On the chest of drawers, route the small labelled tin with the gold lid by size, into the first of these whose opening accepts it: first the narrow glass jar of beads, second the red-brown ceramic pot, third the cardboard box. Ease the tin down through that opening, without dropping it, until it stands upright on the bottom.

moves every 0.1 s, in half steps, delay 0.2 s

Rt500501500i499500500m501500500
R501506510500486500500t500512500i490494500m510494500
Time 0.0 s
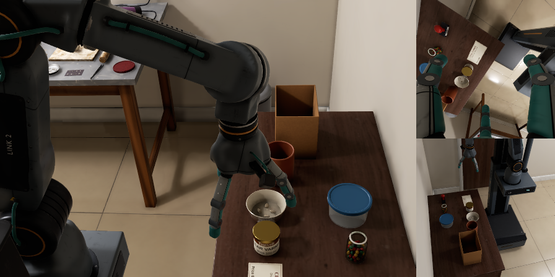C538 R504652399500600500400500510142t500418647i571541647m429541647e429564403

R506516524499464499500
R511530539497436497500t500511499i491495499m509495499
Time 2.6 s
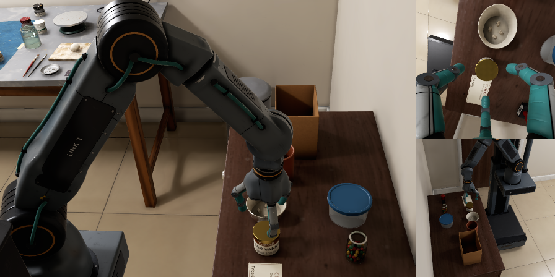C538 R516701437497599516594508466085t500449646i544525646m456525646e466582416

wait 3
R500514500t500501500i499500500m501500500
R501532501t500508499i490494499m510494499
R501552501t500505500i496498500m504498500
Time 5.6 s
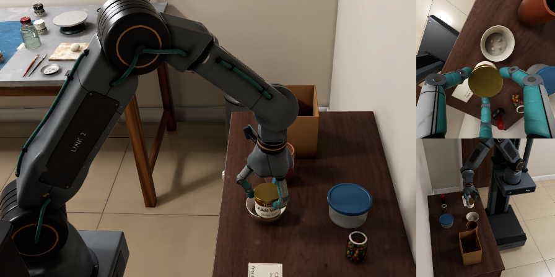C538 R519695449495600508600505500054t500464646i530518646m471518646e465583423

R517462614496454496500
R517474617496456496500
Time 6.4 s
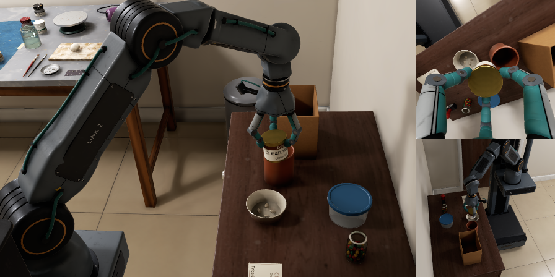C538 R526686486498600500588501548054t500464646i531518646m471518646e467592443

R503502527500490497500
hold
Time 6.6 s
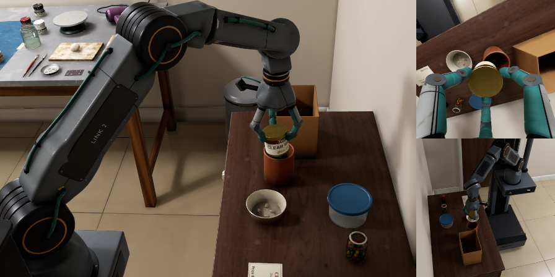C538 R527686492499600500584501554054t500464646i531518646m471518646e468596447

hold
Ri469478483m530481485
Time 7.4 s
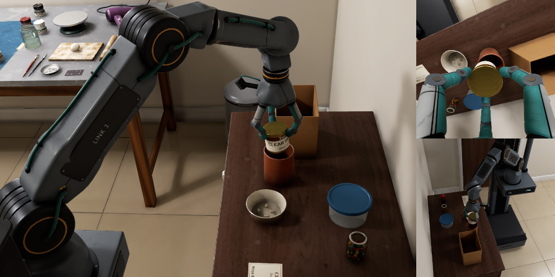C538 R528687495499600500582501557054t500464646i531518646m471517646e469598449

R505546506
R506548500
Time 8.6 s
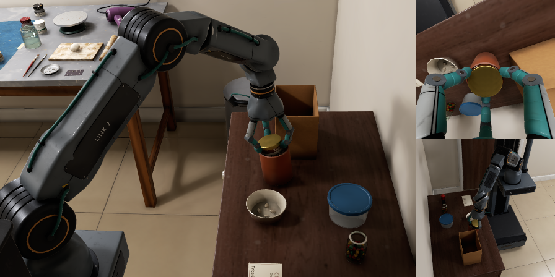C538 R524701500513599494582493556054t500464646i531518646m471517646e467602456

R451504523481500458500
R451508523481500458500m528480485
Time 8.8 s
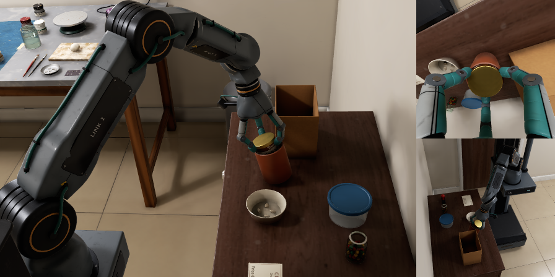C538 R520701502524596488581486557054t500464646i531518646m471517646e461599459

R451510523481500458500
R452510522481500458500
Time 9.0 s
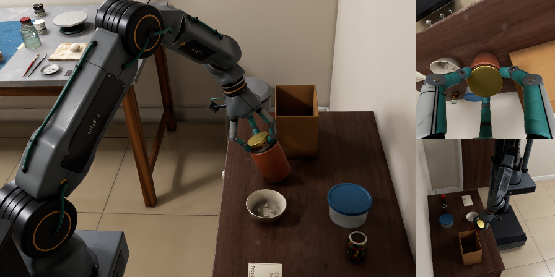C538 R516701504536592483579480558054t500464646i531518646m471517646e456598463

R454510521481500458500
R454512521481500458500
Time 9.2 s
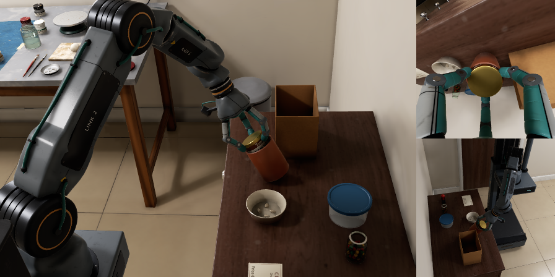C538 R513702505546586478576474559054t500464646i531517646m471517646e451599467

R454516521481500458500
R454524521481500458500
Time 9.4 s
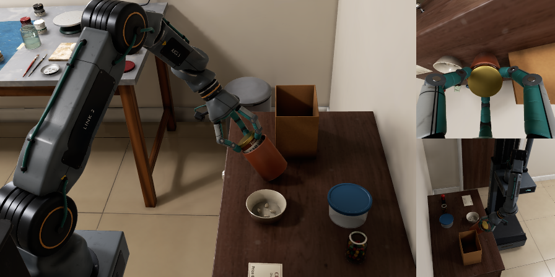C538 R509703507556578473573469561054t500463646i531517646m471517646e447601471

R457530521481500458500
R458536519481500458500
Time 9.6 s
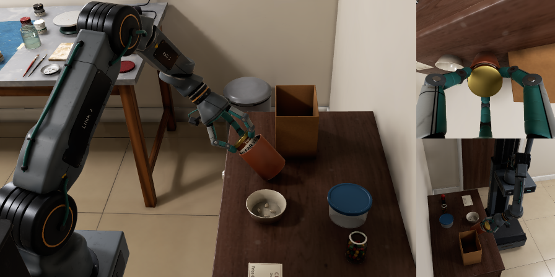C538 R506704509565569469569464563054t500463646i531517646m471517646e443604476

R462538518481500458500
R465540515481500458500
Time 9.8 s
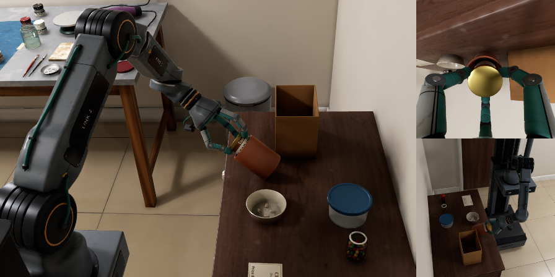C538 R502707511572559465564460565054t500463646i531517646m471517646e439609482

R470540511482500460500i469478483m528481486
R474540510485500462500
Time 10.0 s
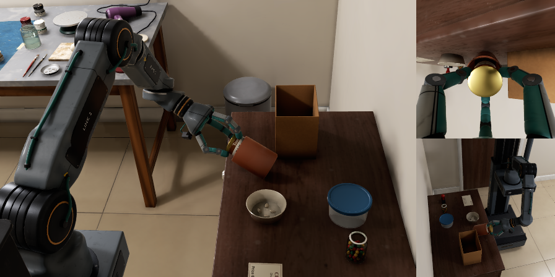C538 R499710512579548462560456567054t500463646i531517646m471517646e436617487

R478536506487500468500
R484530506489500473500
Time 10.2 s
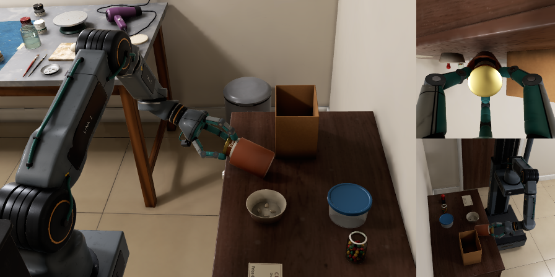C538 R497713513584537459554453570054t500463646i531517646m471516646e433625492

R489526502488500478500
R491522502490500480500
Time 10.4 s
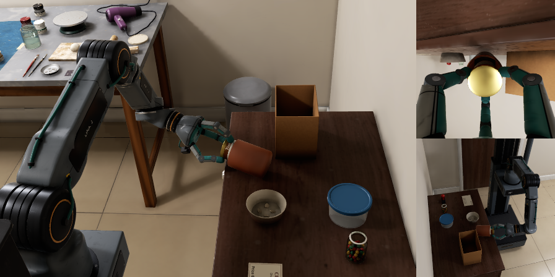C538 R495716514586528458550451572054t500463646i531517646m472516646e431633495

R500524497491500484500
R509526495494498487500
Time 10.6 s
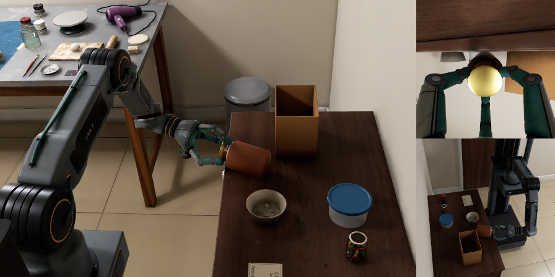C538 R495718514588521457547451573054t500463646i531517646m472516646e430639497

R510520493
R507510496499500496500m526482486
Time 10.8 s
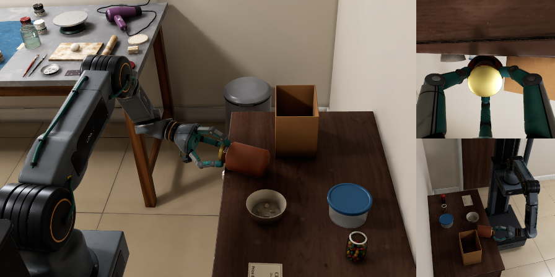C538 R494720514589516457545450574054t500463646i531517646m472516646e429644498

R503500497500500497500
R500498497
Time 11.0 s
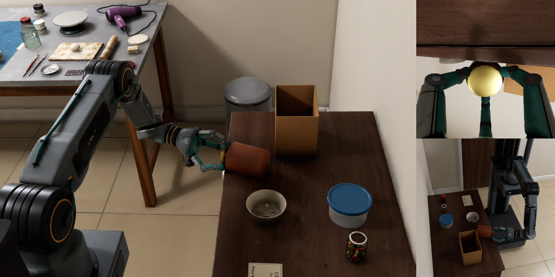C538 R496722514589513457543451575054t500463646i531517646m472516646e430647499

hold
hold
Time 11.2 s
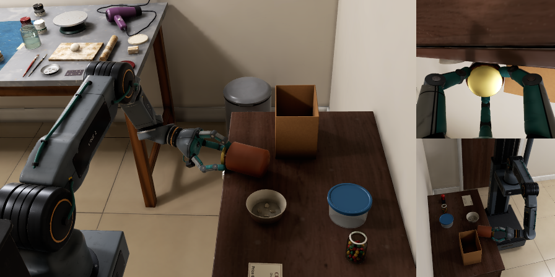C538 R496722514589513457543450575054t500463646i531517646m472516646e430648499

hold
hold
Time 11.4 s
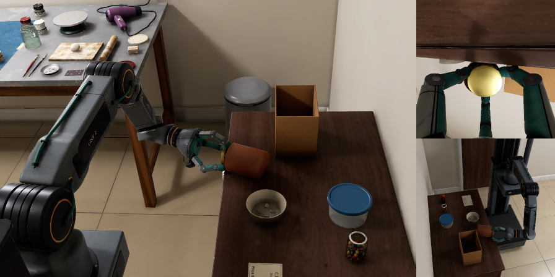C538 R496722514589512457543450575054t500463646i531517646m472516646e430648499

hold
hold
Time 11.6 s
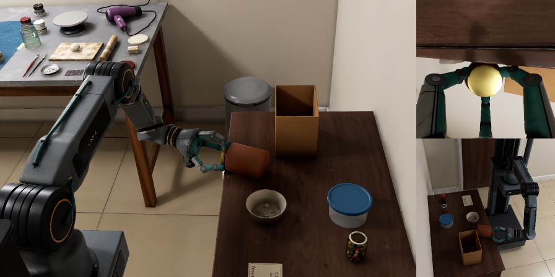C538 R496722514589512457543450575054t500463646i531517646m472516646e430648499

Rt500515496i482489494m514490495
Rt500499500i499500500m501500500
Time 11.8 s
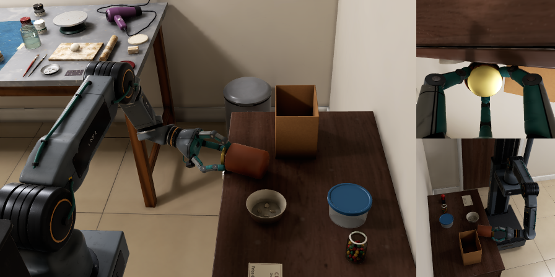C538 R496722514589512457543450575054t500463646i531517646m472516646e430648499

Rt500498500i502501500m498501500
R501498499t500496500i503502500m497502500
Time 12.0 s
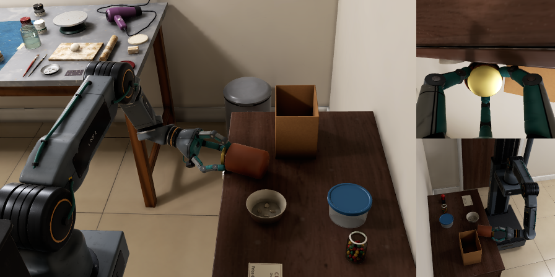C538 R496722514589512457543450575055t500462646i531517646m471517646e430648499

Rt500495500i505504500m492505500
Rt500494500i505504500m490506500
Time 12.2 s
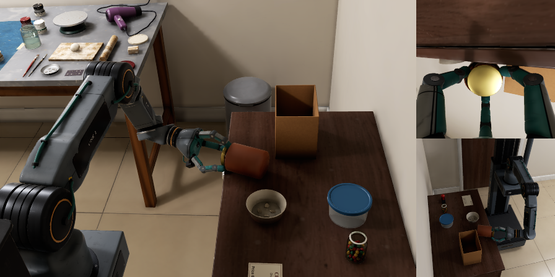C538 R496722514589512457543450575059t500460646i534518646m470517646e430648499

Rt500496500i504503500m489506500
Rt500499500i502502500m491505501
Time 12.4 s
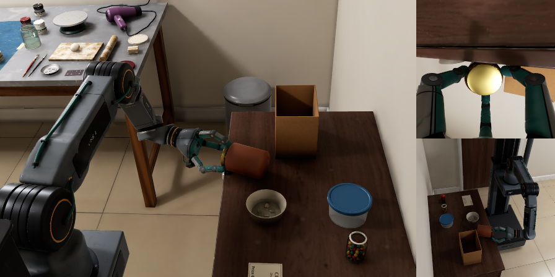C538 R496722514589512457543450575065t500457646i536520646m468519646e430648499

Rt500502500i500501500m493503501
Rm500500501
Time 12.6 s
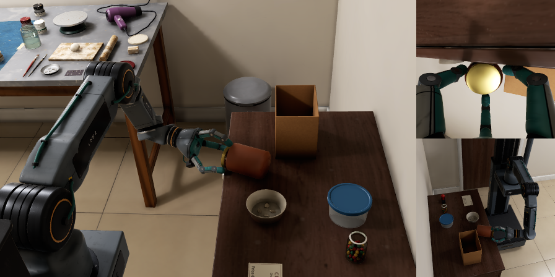C538 R496722514589512457543450575073t500454646i538521646m461522646e430649499

R499496499m503498500
Rm504498500
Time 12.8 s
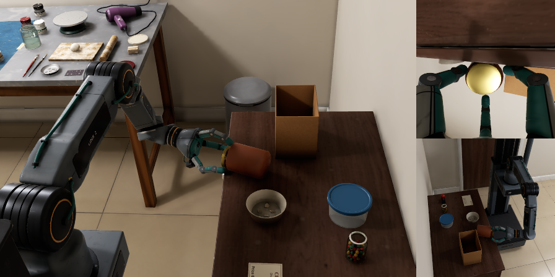C538 R496722514589512457543450575076t500455646i538522646m458524647e430649499

R497496500
R494496503
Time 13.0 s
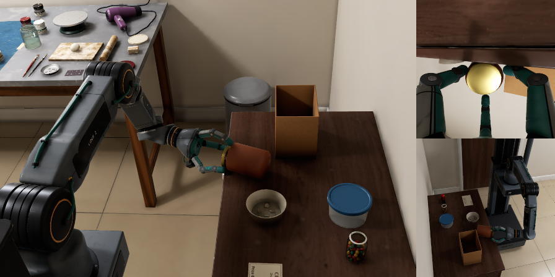C538 R496722514589512457543450575074t500456646i538522646m460523647e430648499

R486496505501500504500
R473498506504502510500
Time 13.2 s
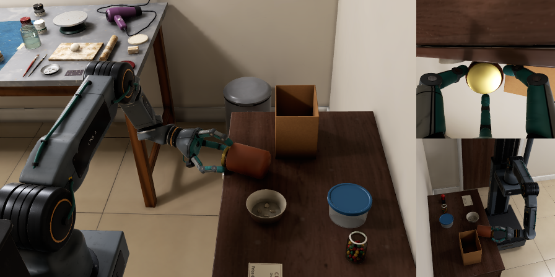C538 R496722514589512457543450575072t500456646i538522646m461522647e430648499

R466498507506502513500
R461498508506502516500
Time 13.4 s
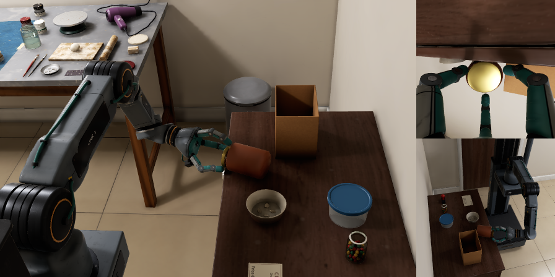C538 R494722515589513457544450575072t500456646i538522646m461522647e429648499

R467498508506500516500
R477498507506500513500
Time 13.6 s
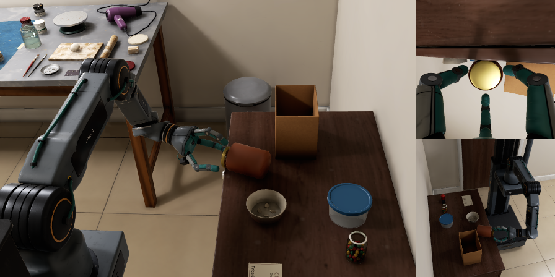C538 R491722515588518457546451574072t500456646i538522646m461522647e428646499

R487502504505502509500t500512500i490494500m510494500
R496506501
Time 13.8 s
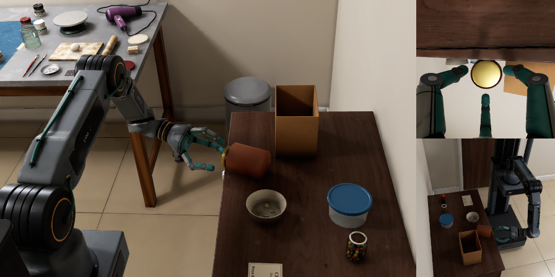C538 R488722516588522457548452573072t500456646i538522646m461522647e426644499

R499508499t500512500i490494500m511494500
R501508499t500503499i496497499m505497499
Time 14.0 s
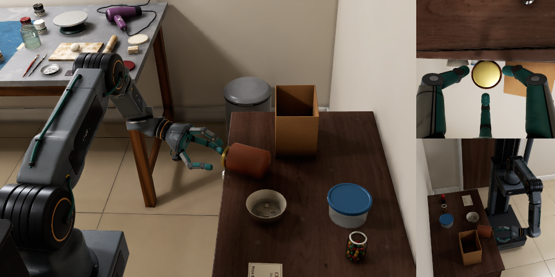C538 R487722517587525457550452572062t500462647i534520647m465520647e425642499

R503506497t500512497i485491495m515491495
R504504496t500503499i495497499m505497498
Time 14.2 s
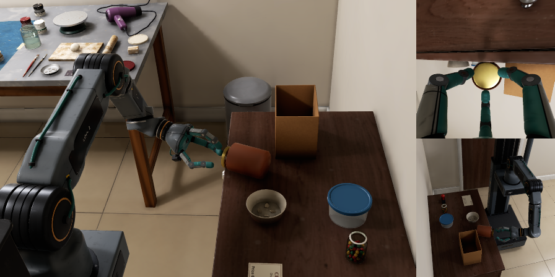C538 R487723517586526457550452572049t500469646i528516646m471516647e425643499

R506504495t500512496i486492494m515491494
R507502496t500496502i505503503m495503503
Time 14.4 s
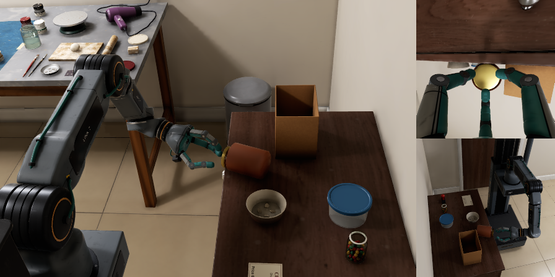C538 R487724517586526457550452572036t500473645i522513644m478513645e425643499

R510502493
R517500489t500493503
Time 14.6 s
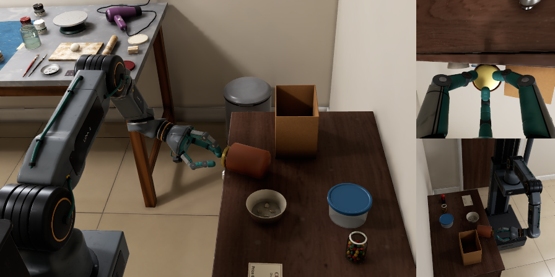C538 R488724516586526457550452572025t500477644i518510643m483510643e425644499

R522498488
R522492488
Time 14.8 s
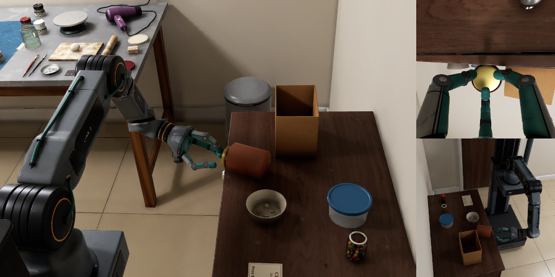C538 R489725516586526457550452572038t500472646i523513646m477513646e426644499

R520486490
R519484488
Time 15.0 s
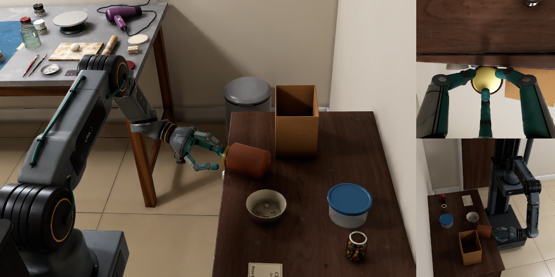C538 R491725515586526457550452572041t500471647i525514647m475514647e427644499

R522486488
R526494487
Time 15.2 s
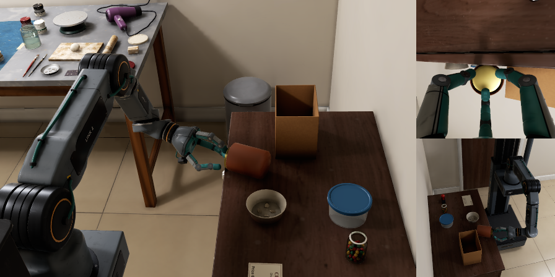C538 R492724514586526457550452572042t500471647i525514647m475514647e428643498

R520500490
R504502496
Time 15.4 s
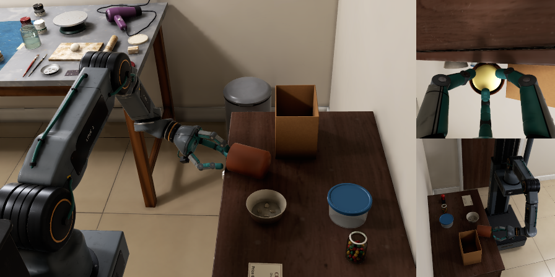C538 R494723513586526457550452572042t500471647i525514647m475514647e429641498

R487498504
R474494510
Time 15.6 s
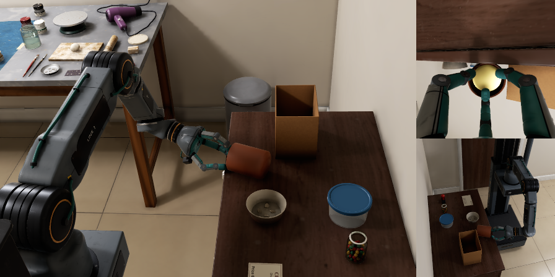C538 R496723512586526457550452572042t500471647i525514647m475514647e431641497

R475490512497500497500t500488500i510506500m490506500
R481490509495498491500t500476500i520512500m480512500
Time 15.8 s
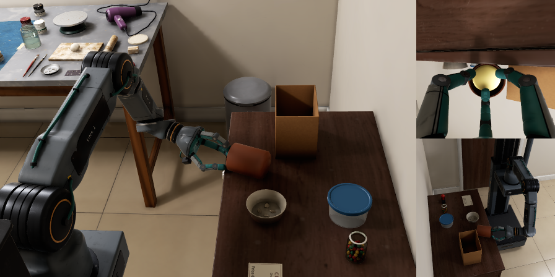C538 R495723513586526457550452572042t500471647i525514647m475514647e431641497

R491492502492500485500t500476500i521512500m479512500
R499494499492500483500
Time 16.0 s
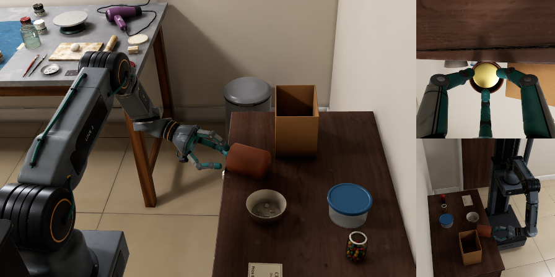C538 R492722514587525457550452572053t500465647i529517647m470517647e429641498

R503496497494500484500m493504499
hold
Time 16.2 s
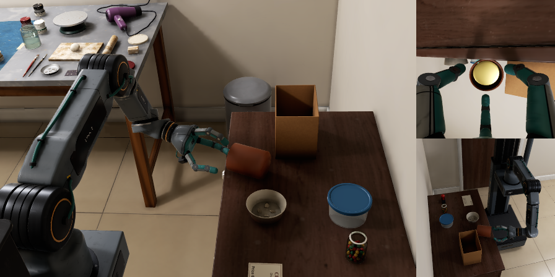C538 R492721514588520456548451573085t500448647i543525647m457525647e428643498

hold
hold
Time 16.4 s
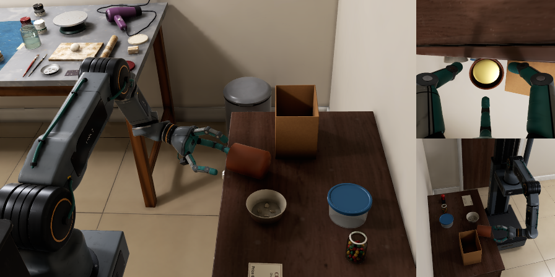C538 R492721514588515456546451574093t500445647i547527647m453527647e428646499

hold
hold
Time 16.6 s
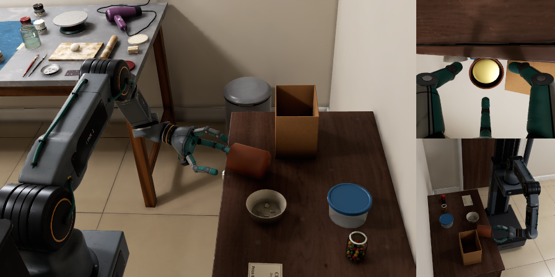C538 R492721514589514456545451575094t500445647i547527647m452527647e428647499

hold
R503498497
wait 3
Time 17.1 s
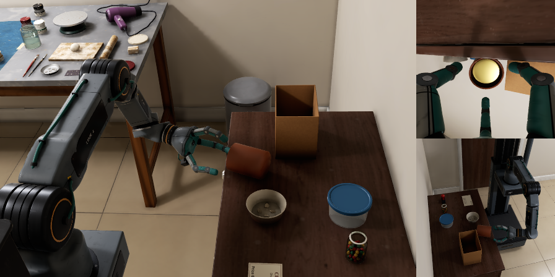C538 R492721514589514456545451575094t500445647i547527647m452527646e428647499

R500498497
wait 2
R514498495500502500500
R527498491500504500500
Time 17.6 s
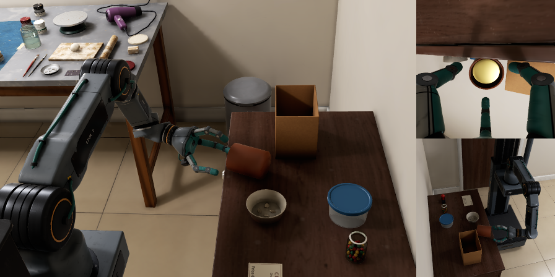C538 R492721514589514456545451575094t500445647i547527647m452527646e428647499

R539498483
R542498481t500501500m501500500
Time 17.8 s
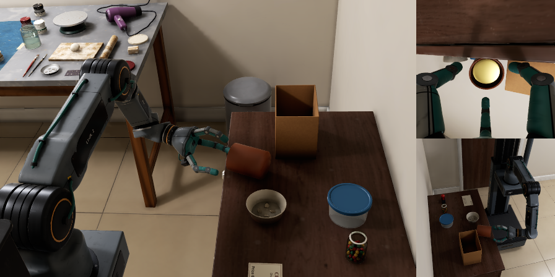C538 R493721514589514456545451574094t500445647i547527647m452527646e428647499

R538498479500502500500t500507500i492496500m508495500
R532498482t500505500i496498500m504498500
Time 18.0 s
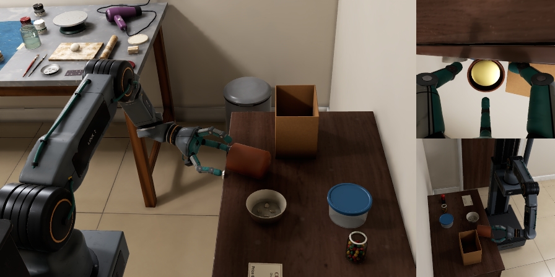C538 R496721513588514454546451574094t500445647i547527647m452527646e431647498

R522498488t500504500i496498500m504497500
R515498492t500504500i496498500m504498500
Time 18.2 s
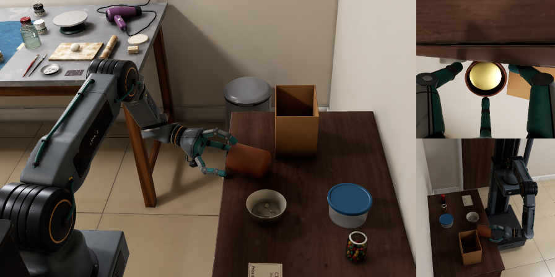C538 R499721511588514454546451574091t500446647i546527647m454527647e433647498

Rt500504500
Rt500505500i496498500m504498500
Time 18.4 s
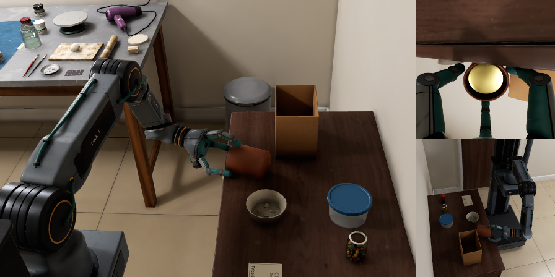C538 R501721510588514454547451573083t500450647i543525647m457525647e435647497

Rt500500499i500500499m504498500
Rt500499500m504497500
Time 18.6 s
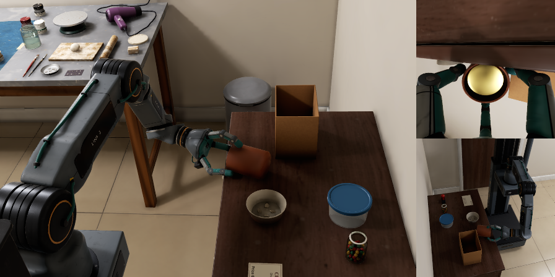C538 R502721510588514454547451573079t500452647i541524647m459523647e435646497

Rt500501500i499499500m501500500
Rt500511499i487492498m512493498
Rt500521496i475486494m523486493
